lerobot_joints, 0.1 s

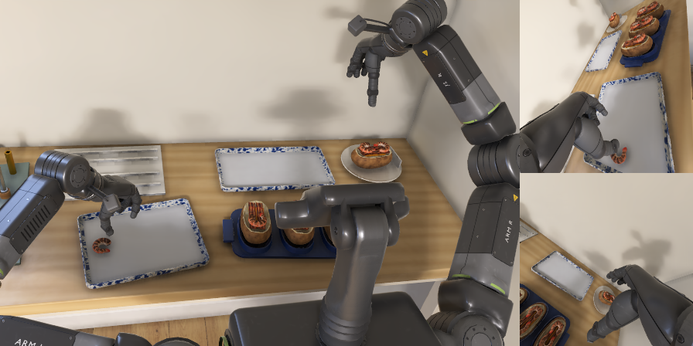R joints 133 31 -74 69 -98 103 -143, 560 -201 1227, 0 0 -100, 100 0 0, 96, tips 15 -12 123, 21 106 124, 4 106 125, -13 107 122, -28 104 102. L joints 110 74 -89 105 106 -65 -16, 489 303 943, 0 -1 -100, -68 73 -1, 33, tips 15 -14 124, 15 -80 125, 6 -44 74, -10 -40 66, -21 -39 60. Torso joints 186. Base. Camera -295 252 1732, 74 -22 -63, -20 -97 11
{"right_j1.pos": 132.8, "right_j2.pos": 31.4, "right_j3.pos": -73.7, "right_j4.pos": 69.4, "right_j5.pos": -97.9, "right_j6.pos": 102.7, "right_j7.pos": -143.3, "right_grip.pos": 100, "right_thumb_x.pos": 14.9, "right_thumb_y.pos": -12.0, "right_thumb_z.pos": 123.1, "right_index_x.pos": 21.1, "right_index_y.pos": 105.7, "right_index_z.pos": 124.2, "right_middle_x.pos": 3.9, "right_middle_y.pos": 106.3, "right_middle_z.pos": 125.3, "right_ring_x.pos": -12.5, "right_ring_y.pos": 106.7, "right_ring_z.pos": 121.6, "right_little_x.pos": -28.1, "right_little_y.pos": 104.4, "right_little_z.pos": 102.2, "left_j1.pos": 110.2, "left_j2.pos": 73.6, "left_j3.pos": -88.6, "left_j4.pos": 105.3, "left_j5.pos": 106.0, "left_j6.pos": -64.6, "left_j7.pos": -15.7, "left_grip.pos": 34, "left_thumb_x.pos": 15.0, "left_thumb_y.pos": -14.0, "left_thumb_z.pos": 124.2, "left_index_x.pos": 15.0, "left_index_y.pos": -79.6, "left_index_z.pos": 125.4, "left_middle_x.pos": 6.5, "left_middle_y.pos": -43.8, "left_middle_z.pos": 74.0, "left_ring_x.pos": -9.7, "left_ring_y.pos": -39.8, "left_ring_z.pos": 66.1, "left_little_x.pos": -21.5, "left_little_y.pos": -39.0, "left_little_z.pos": 59.8, "t1.pos": 185.9, "forward.pos": 0.0, "left.pos": 0.0, "turn_left.pos": 0.0}

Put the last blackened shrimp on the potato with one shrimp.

{"right_j1.pos": 132.8, "right_j2.pos": 31.4, "right_j3.pos": -73.7, "right_j4.pos": 69.4, "right_j5.pos": -97.9, "right_j6.pos": 102.7, "right_j7.pos": -143.3, "right_grip.pos": 100, "right_thumb_x.pos": 14.9, "right_thumb_y.pos": -12.0, "right_thumb_z.pos": 123.1, "right_index_x.pos": 21.1, "right_index_y.pos": 105.6, "right_index_z.pos": 124.3, "right_middle_x.pos": 3.9, "right_middle_y.pos": 106.3, "right_middle_z.pos": 125.3, "right_ring_x.pos": -12.6, "right_ring_y.pos": 106.7, "right_ring_z.pos": 121.6, "right_little_x.pos": -28.2, "right_little_y.pos": 104.3, "right_little_z.pos": 102.2, "left_j1.pos": 108.4, "left_j2.pos": 77.9, "left_j3.pos": -89.2, "left_j4.pos": 105.8, "left_j5.pos": 101.2, "left_j6.pos": -62.3, "left_j7.pos": -10.7, "left_grip.pos": 34, "left_thumb_x.pos": 15.1, "left_thumb_y.pos": -13.8, "left_thumb_z.pos": 124.2, "left_index_x.pos": 15.1, "left_index_y.pos": -79.8, "left_index_z.pos": 125.4, "left_middle_x.pos": 6.5, "left_middle_y.pos": -43.8, "left_middle_z.pos": 74.0, "left_ring_x.pos": -9.7, "left_ring_y.pos": -40.3, "left_ring_z.pos": 65.9, "left_little_x.pos": -21.1, "left_little_y.pos": -39.0, "left_little_z.pos": 59.2, "t1.pos": 185.9, "forward.pos": 0.1, "left.pos": 0.0, "turn_left.pos": 0.0}
